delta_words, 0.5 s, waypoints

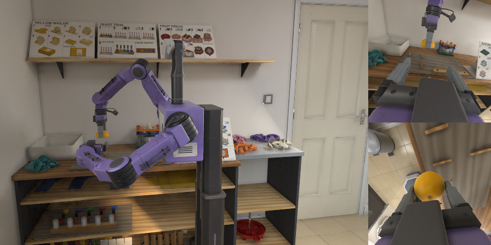R -490 358 1619, 0 100 0, -10 0 100, 76. L -458 364 1396, -9 0 100, 100 0 9, 94. Base. Camera 1417, 0 17 98, 100 0 0

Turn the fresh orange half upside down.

R right 39 up 5 away 96 cw 13 close 7 L right 0 B500500500
